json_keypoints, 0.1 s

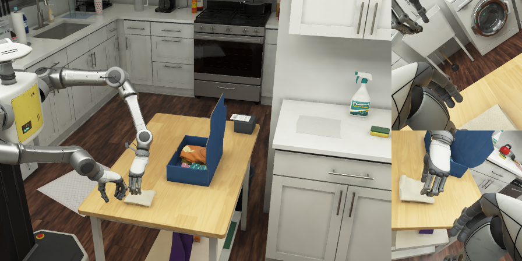R 635 -304 191, -1 0 -100, 65 76 -1, 29, tips 15 28 135, 25 73 136, 7 73 135, -11 74 131. L 653 -76 85, 0 -3 -100, -1 100 -3, 43, tips 14 -21 134, 25 -80 135, 6 -80 135, -11 -81 131. Base. Camera 1273 -1701 1245, -18 87 -45, 98 21 0
{"right": {"points": [635.6, -303.6, 311.5, 618.9, -322.8, 191.6, 650.7, -285.2, 191.3], "thumb": [14.8, 27.8, 134.6], "index": [24.7, 73.3, 135.6], "middle": [6.7, 73.2, 134.8], "ring": [-11.2, 73.8, 131.0]}, "left": {"points": [652.9, -72.3, 204.6, 652.9, -44.6, 83.7, 653.6, -107.9, 85.8], "thumb": [13.7, -20.9, 134.0], "index": [24.9, -80.3, 135.5], "middle": [6.4, -80.5, 135.2], "ring": [-11.2, -81.0, 131.5]}, "base": [0.0, 0.0, 0.000]}

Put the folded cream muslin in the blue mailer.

{"right": {"points": [635.6, -303.9, 311.4, 618.8, -323.1, 191.6, 650.8, -285.4, 191.3], "thumb": [14.7, 28.4, 134.2], "index": [24.7, 73.1, 135.3], "middle": [6.6, 73.3, 134.8], "ring": [-11.1, 73.9, 131.0]}, "left": {"points": [652.9, -72.7, 195.7, 652.9, -44.9, 74.7, 653.6, -108.3, 76.8], "thumb": [13.2, -20.4, 134.5], "index": [24.8, -80.2, 135.5], "ring": [-11.2, -80.9, 131.4]}, "base": [0.0, -0.2, 0.000]}
